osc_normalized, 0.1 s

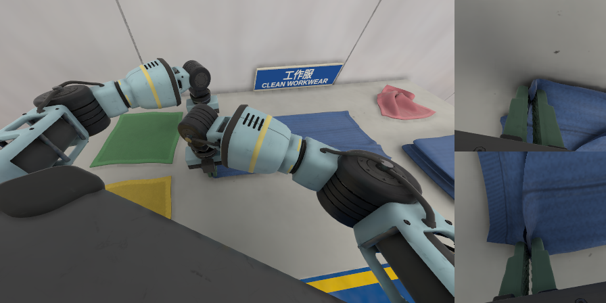R 417 168 817, 3 -5 -100, 49 -87 6, 5. L 610 282 817, 3 -5 -100, 50 -86 6, 7. Base. Head 22 52. Camera 199 28 1255, 57 23 -79, 37 -93 0

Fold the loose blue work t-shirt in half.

[0.005, -0.014, 0.051, 0.000, 0.000, 0.000, 1.00, 0.008, -0.016, 0.052, 0.000, 0.000, 0.000, 0.88, 0.000, 0.000, 0.000, 0.000, 0.000]
